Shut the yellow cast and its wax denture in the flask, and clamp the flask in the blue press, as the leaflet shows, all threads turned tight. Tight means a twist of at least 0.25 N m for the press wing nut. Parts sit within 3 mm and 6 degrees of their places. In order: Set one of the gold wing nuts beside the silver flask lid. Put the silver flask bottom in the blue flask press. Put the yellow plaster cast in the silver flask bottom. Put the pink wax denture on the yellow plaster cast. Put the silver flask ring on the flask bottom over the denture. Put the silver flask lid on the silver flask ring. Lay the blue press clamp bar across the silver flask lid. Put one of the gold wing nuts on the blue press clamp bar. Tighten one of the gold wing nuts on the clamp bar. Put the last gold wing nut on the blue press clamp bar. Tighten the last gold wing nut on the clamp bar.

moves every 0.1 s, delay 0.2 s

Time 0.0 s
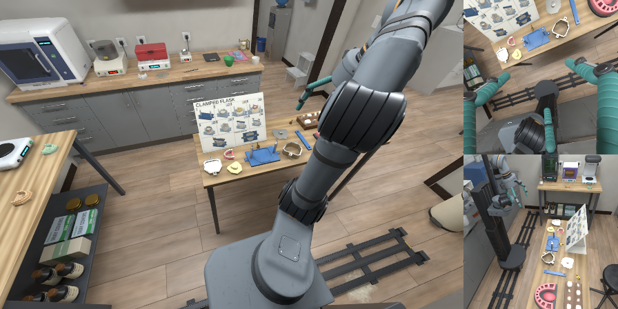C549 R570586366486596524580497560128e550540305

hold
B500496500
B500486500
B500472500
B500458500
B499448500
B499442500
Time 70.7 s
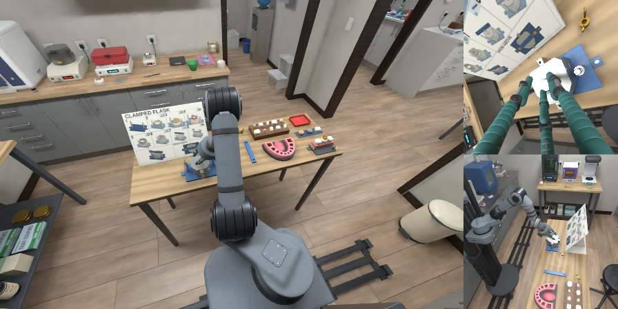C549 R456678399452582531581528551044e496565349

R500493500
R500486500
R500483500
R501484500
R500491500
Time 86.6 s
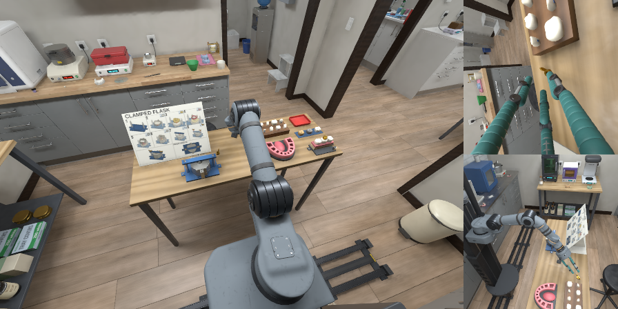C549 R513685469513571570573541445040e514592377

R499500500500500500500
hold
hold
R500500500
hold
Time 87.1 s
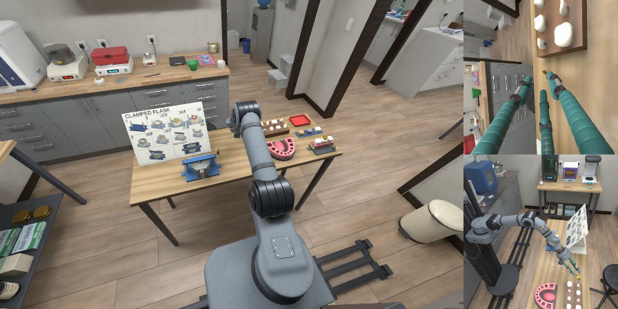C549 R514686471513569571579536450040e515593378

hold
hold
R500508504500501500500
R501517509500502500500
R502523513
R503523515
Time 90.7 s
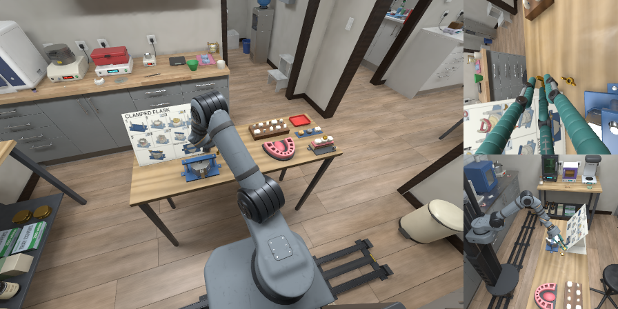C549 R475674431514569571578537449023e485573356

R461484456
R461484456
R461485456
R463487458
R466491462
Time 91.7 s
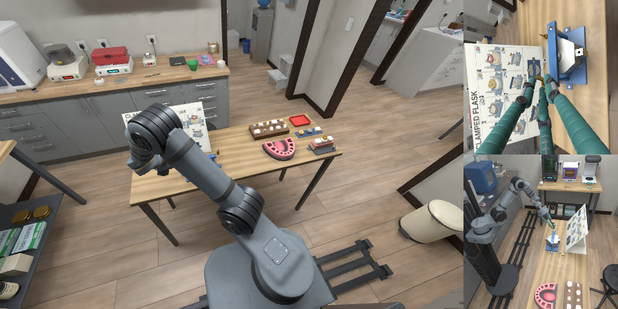C549 R439662389515569570578536448023e461563323

hold
R500500500
hold
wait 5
R502505505501500499500
R503509509
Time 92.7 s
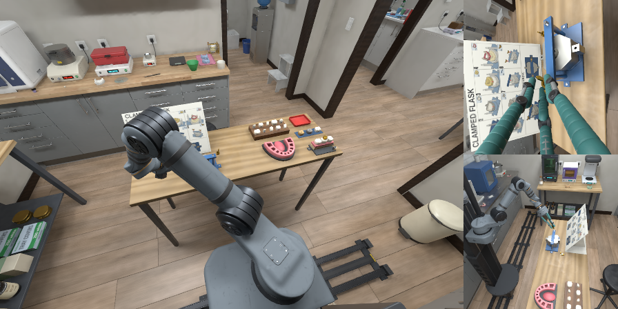C549 R438664388515570570578536448023e459564322

R502509510
R502507507
R501504503
R500503501
R500503500
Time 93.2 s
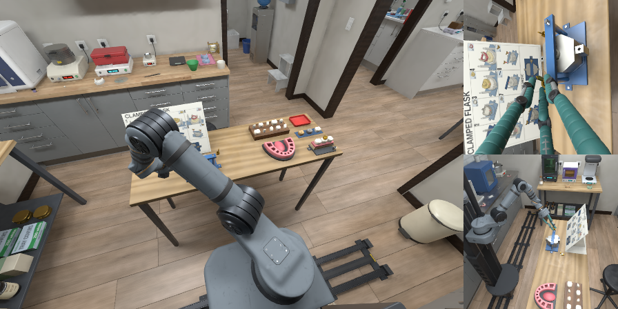C549 R439668391515569571578536448023e458568325

R500504500
R500505500
R500504500
hold
hold
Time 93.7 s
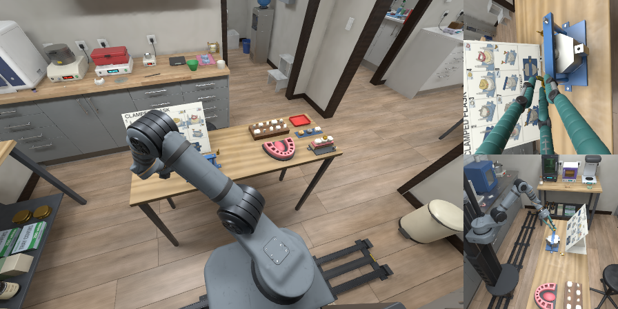C549 R439670392515569571578536449023e457569326

R500502500500500499515
hold
hold
hold
R500500500
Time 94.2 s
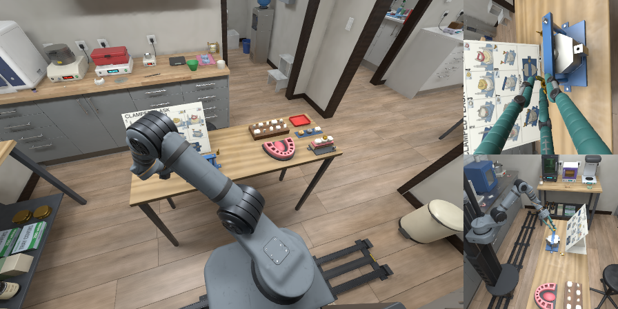C549 R439670392516569571578535449035e457570326

hold
R499495501497500501500
R498486502493501503500
R498484502488503506500
R497489503483504507500
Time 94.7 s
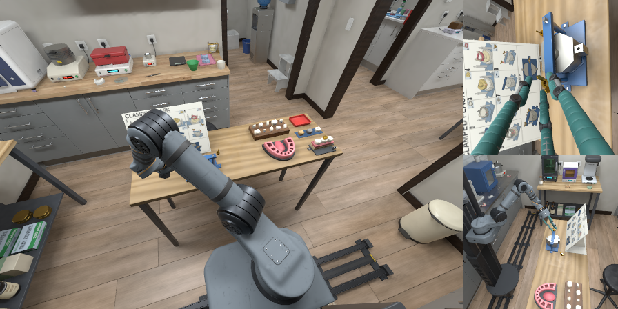C549 R439668392515572568577534446038e460567327

R495494504481505508500
R494498505481505508500
R494500505481505507500
R495501504480505507500
R495501504479505507500
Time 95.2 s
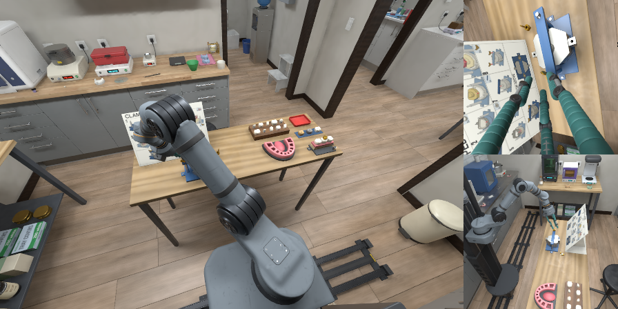C549 R436664394509592539568523430038e468564335

R495501504480505507500
R495501503482505506500
R496501502485504505500
R497501501489503504500
hold
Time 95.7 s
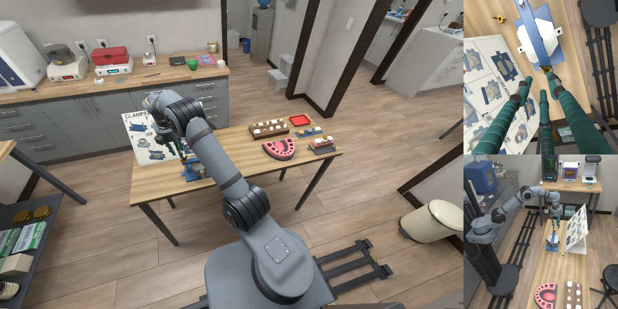C549 R433664395502600507560505420038e471573347

R500500500
hold
hold
hold
R500500501500500500462
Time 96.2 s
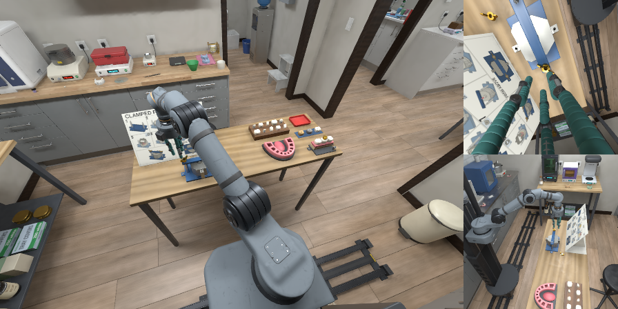C549 R433664396500600500558500419038e472578352

R500500500
hold
hold
hold
hold
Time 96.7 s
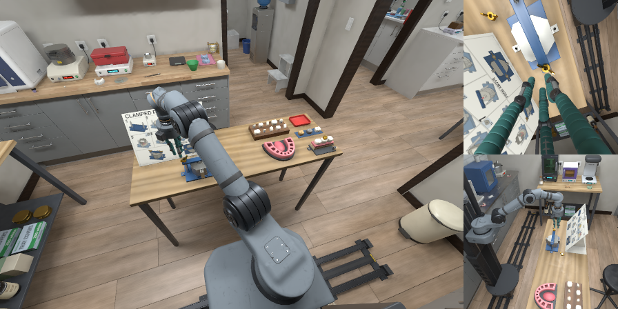C549 R433664396500600500558500419018e472578352

hold
hold
R500501500
R500506501
R500512501
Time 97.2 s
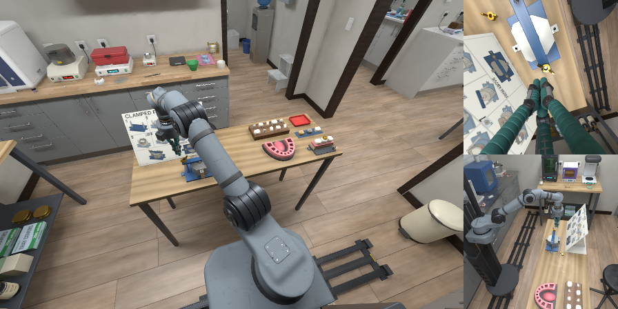C549 R433664396500600500558500419002e472578352

R501513503
R505511505
R516506508
R526501507500500500500
R530499496
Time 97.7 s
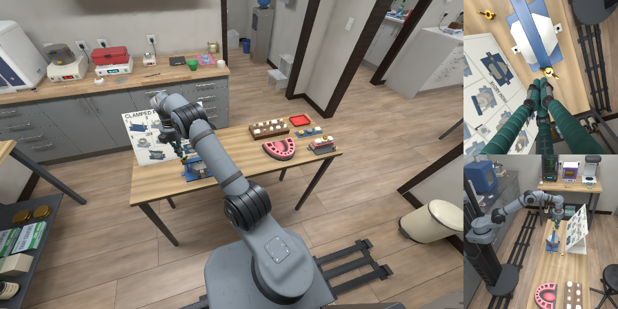C549 R436670398500600500559500419002e473580354

R526500483
R514500472
R500499467499500499500
R485500471
R474501480
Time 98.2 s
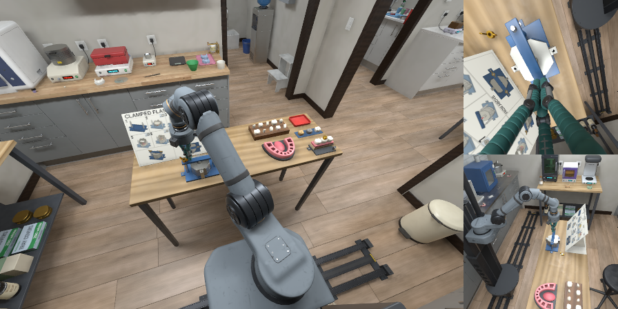C549 R446670391499600501558502419002e479569351

R468501494
R469501509
R479501523
R491501531
R508501532
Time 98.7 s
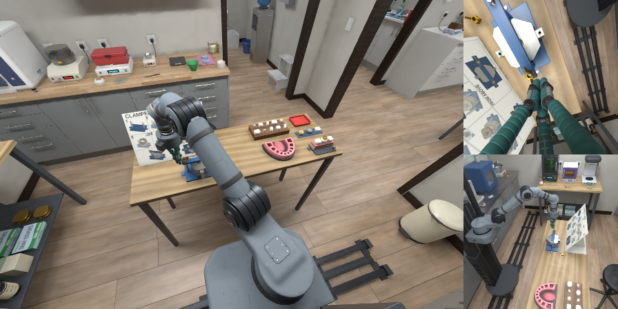C549 R432670389501600500558499419002e470576350

R521501525
R529500511
R532499498
R527499482
R516500471
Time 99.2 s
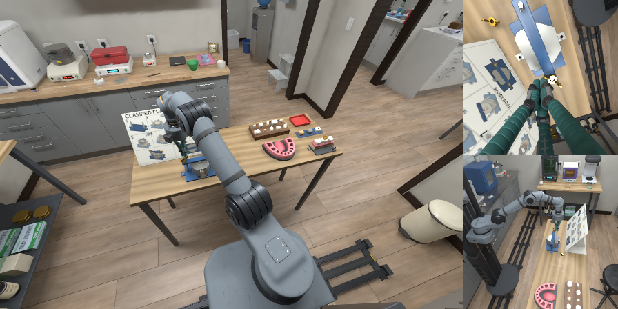C549 R442670398499600500558501419002e477576354

R500500468
R485500470
R473501481
R468501494
R470501510
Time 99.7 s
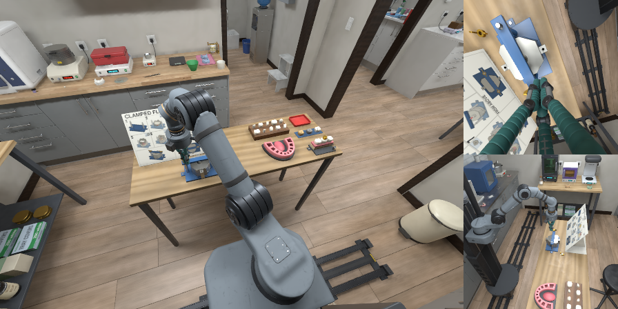C549 R441670385500600500558500419002e476568347

R478501523
R492500531
R507500532
R521500525
R529500513
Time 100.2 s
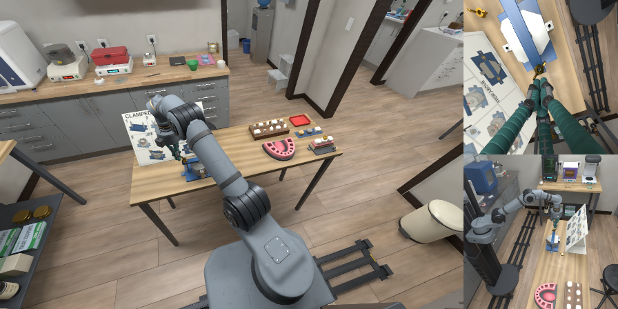C549 R433670395501600499558499419002e471581353

R532500497
R528500483
R515500471
R501500467
R485500470
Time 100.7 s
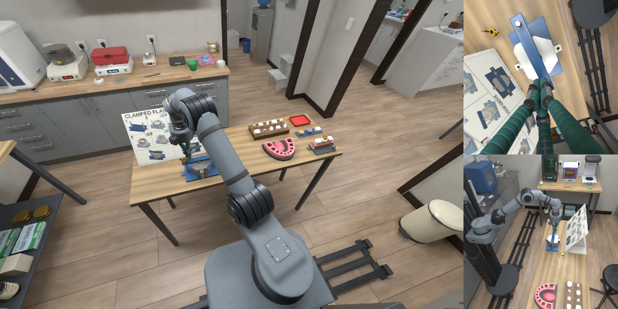C549 R446671393499600501558502419002e479570351

R474500479
R468501495
R469501509
R479501523
R491501532
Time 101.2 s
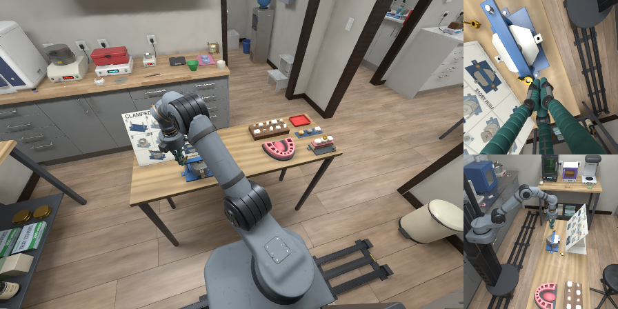C549 R436671386501600500558499419002e474570347

R508501532
R520500525
R529500512
R533500498
R528499483
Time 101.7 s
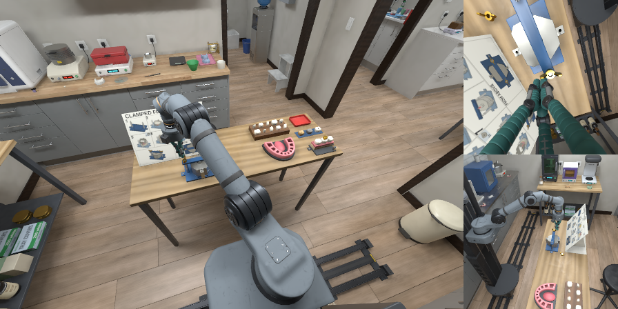C549 R439671399500600500558500419002e475580355

R517499471
R499500467
R485501470
R474501481
R468501494
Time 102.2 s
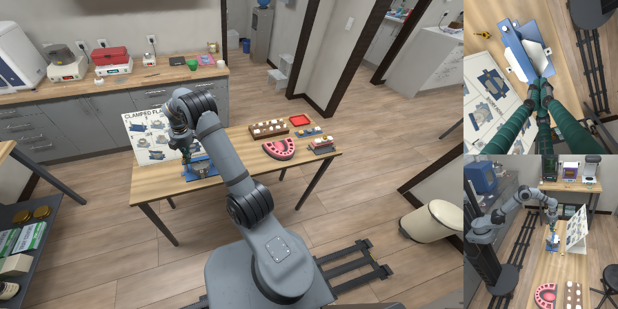C549 R445671388500600501558501419002e479568350

R470501509
R479501522
R493500530
R506498529
R508490519
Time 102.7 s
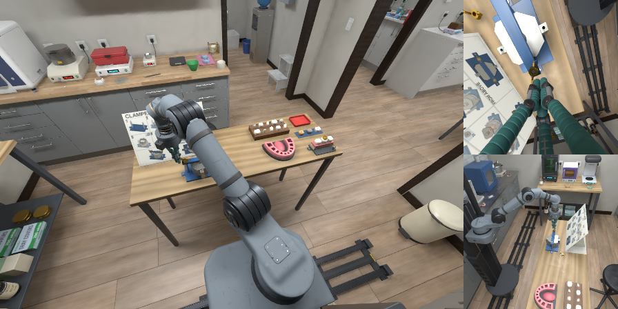C549 R432671390501600499558499419002e470576350

R502482507
R498486499
R498495498
hold
hold
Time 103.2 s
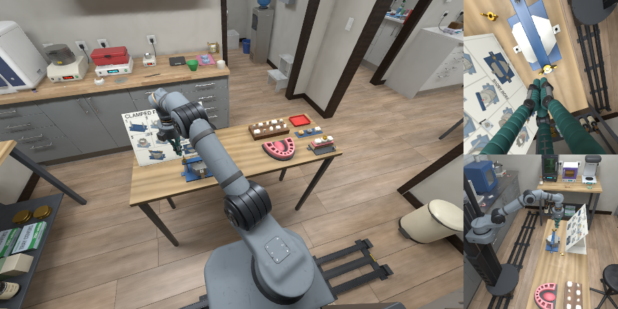C549 R433666397500600500558500419002e472580354

R501500500
hold
R503500497500497500540
R508499492500491500540
R512498489500486500540
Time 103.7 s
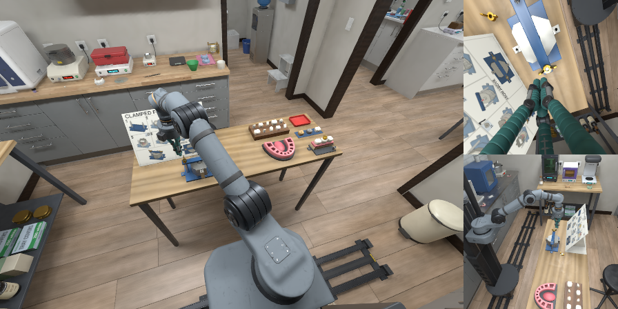C549 R434666396500600500560500420003e472579353

R513497488500485500538
R510500490500488500500
R505503495
R501508499
R499513500
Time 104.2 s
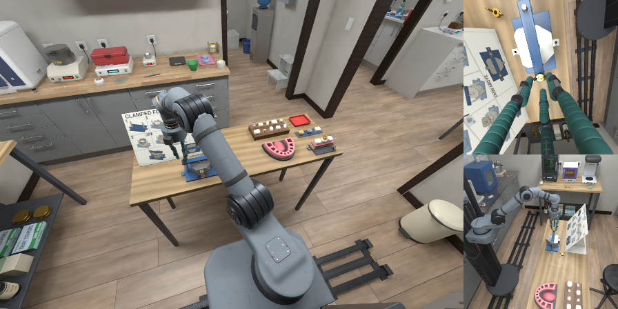C549 R439666391500600501575501434043e476571350

R499516500
R500515500
R500511500
hold
R500501500
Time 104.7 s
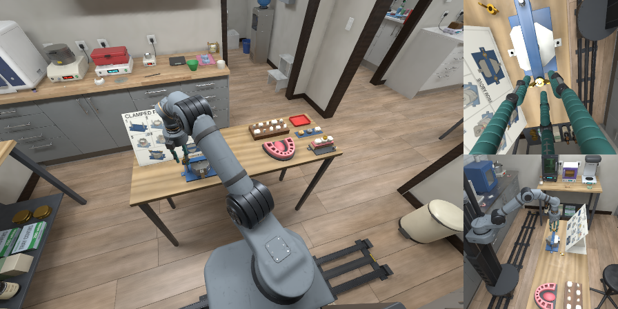C549 R439673391500600500575500434047e475574351

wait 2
R500500500500500500460
R500500500500500500460
R500500500500500500460
R500500500500500500460
R500500500500500500465
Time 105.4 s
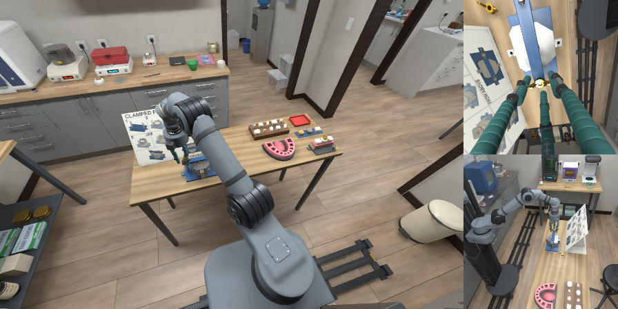C549 R439673391500600500575500434039e475574352

hold
hold
hold
hold
hold
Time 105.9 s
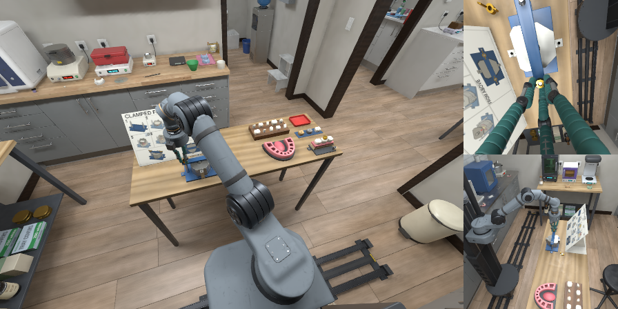C549 R439673392500600500575500434021e475574351

R500499499500511500500
R500499499500531500500
R500499499500542500500
R500499499500543500500
R500499499500540500500
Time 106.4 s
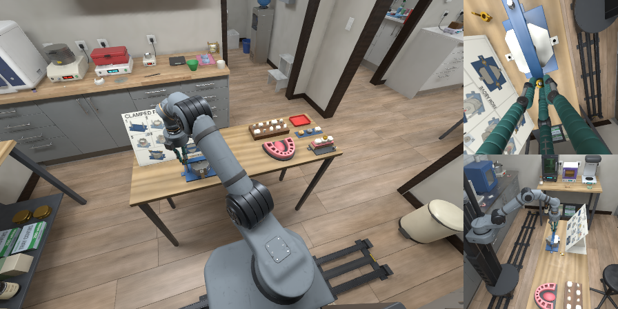C549 R439673391500600500560500420020e475574351

R500499499500538500500e494500496
R500499499500537500500
R500499499500536500500
R500499499500528500500
R501499499500515500500
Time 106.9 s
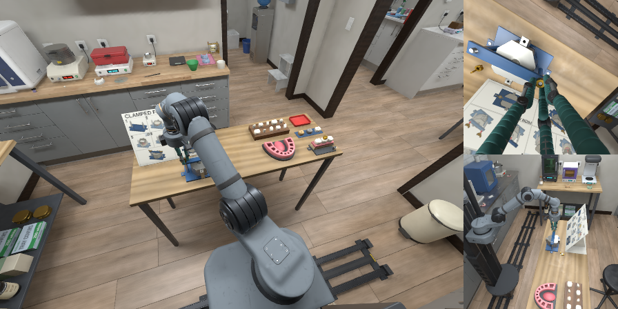C549 R439673392500600500490500401020e473574350

hold
hold
R501499499500503499520
hold
hold
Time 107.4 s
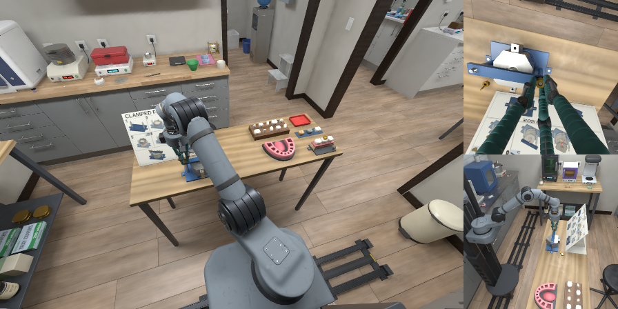C549 R439673392500600500467500405020e473574349

hold
hold
hold
R500499500
R500493499
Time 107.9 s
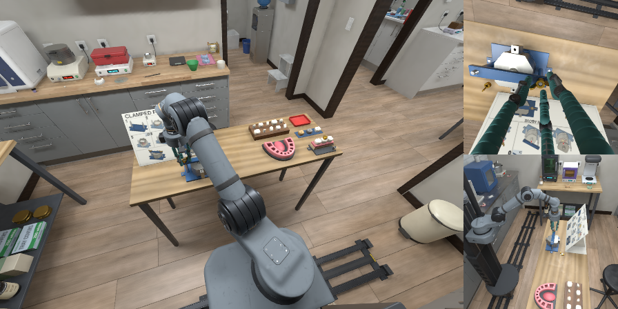C549 R439673391500600500465501406040e472574349

R500486500
R500483500
R500484500
R500490500
hold
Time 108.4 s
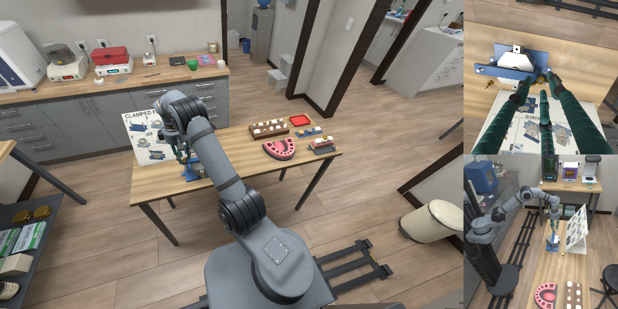C549 R439667391500600501465501406040e473571348

hold
hold
R507495506502496498500
R515491514504491496500
R527495525507485493500
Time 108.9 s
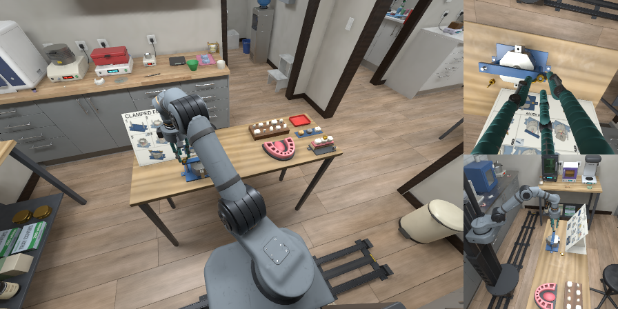C549 R439665392501600501466501406040e474571348

R536504533510479489500
R540511537511476487500
R542515539511475485500
R543516539510476483500
R541518538509477482500
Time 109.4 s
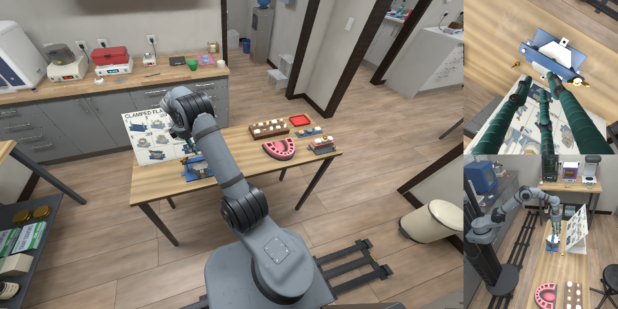C549 R456666408515597520502520402040e477570350

R535524534507480483500
R528531526505484486500
R516531516503491492500
R507526507502496496500
R502515502
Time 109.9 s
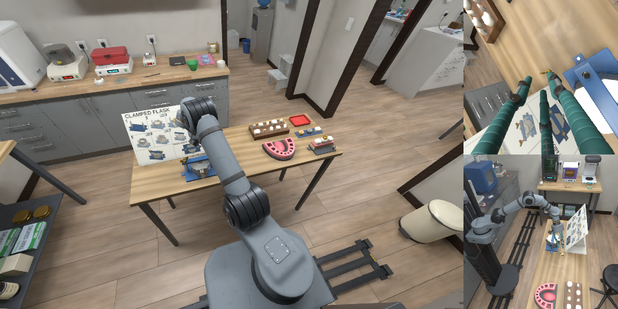C549 R475681426530587540543525413040e478580358

hold
hold
hold
hold
R501509502500501500500
R503519504500502501500
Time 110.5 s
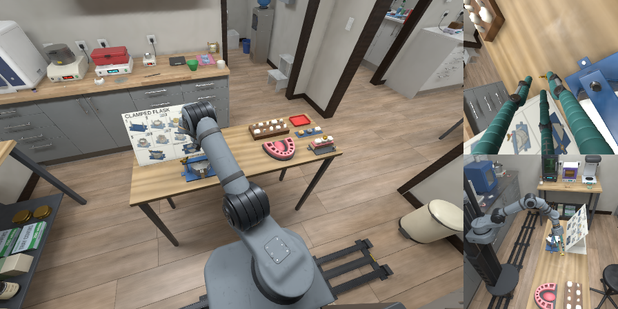C549 R476685427531586541545526414040e478582359

R505526507
R506526508
R505520506
R503512504
R501505502
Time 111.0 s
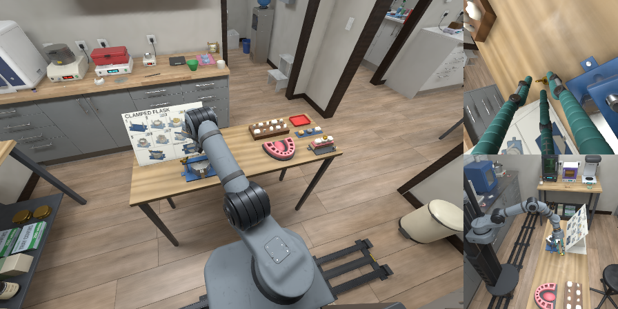C549 R478696429531586541543526413040e478592363

hold
hold
hold
R500500500500500500460
hold
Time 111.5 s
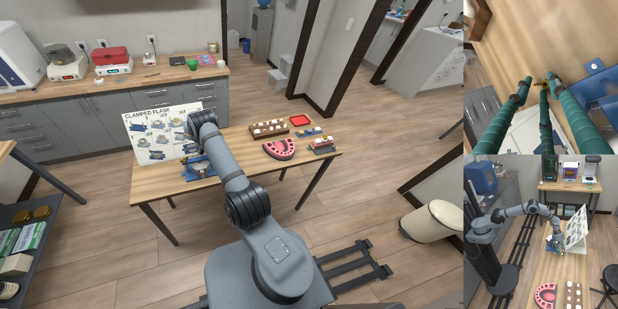C549 R478698430531586541543526413040e478593364

hold
hold
hold
hold
hold
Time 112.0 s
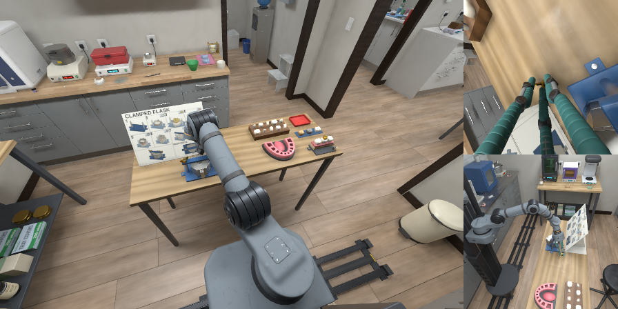C549 R478698430531586541543526413024e478593364

hold
R500494500
R500483499
R499468496500499500500
R498453490500497500500
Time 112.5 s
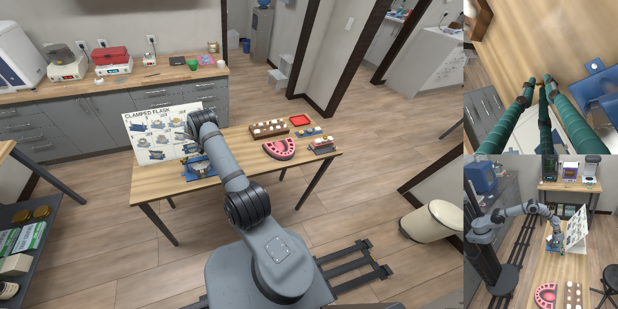C549 R478694430531586541543526413023e479591363

R496449479500492499500
R494455466500487499500
R493462456499484499500
R492467451499483499500
R493475454499484499500
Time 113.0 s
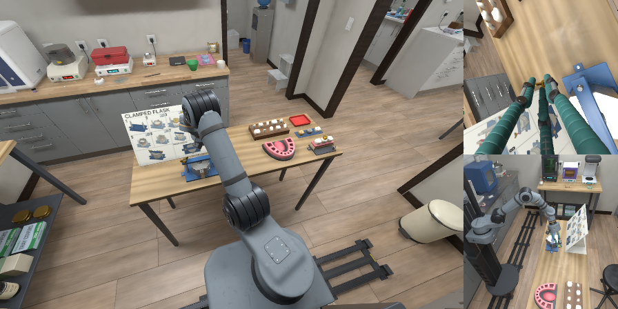C549 R476670417522585547558527423023e483565349

R494487463499487499500
R496498475499491500500
R497504486499495500500e497496491
R498505494499497500500
R499503497
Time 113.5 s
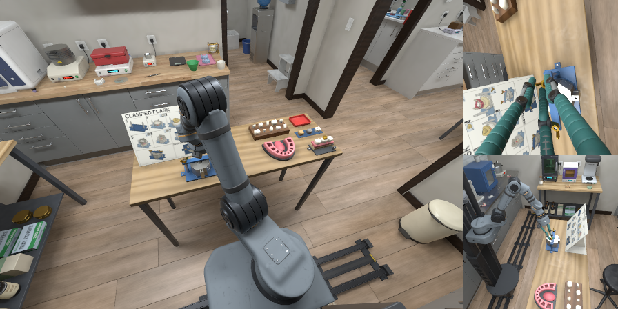C549 R474664400513585551573527437023e486553336

hold
hold
hold
hold
hold
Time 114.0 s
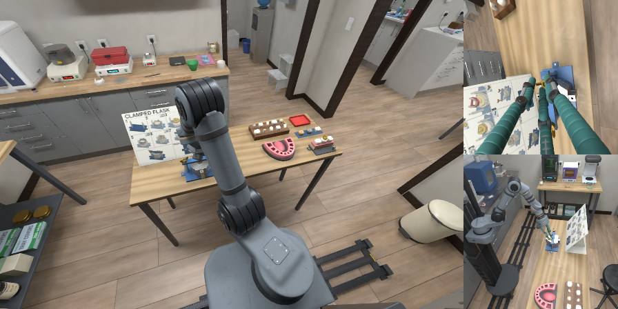C549 R473665399512586550574526438023e485553335

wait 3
R502504506
R503509512
R504509513
R503506510
R501504504
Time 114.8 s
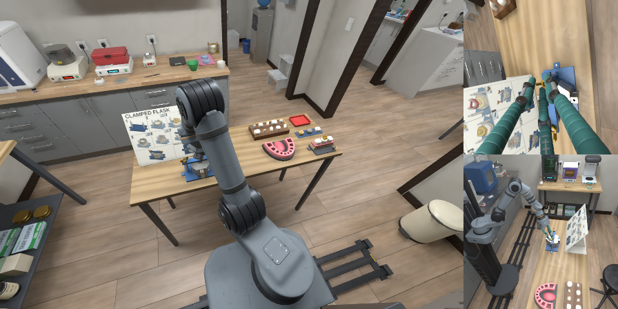C549 R474667402512586550574526438023e485555337

R500503501
R500503500
R500504500
R500504500
R500504500
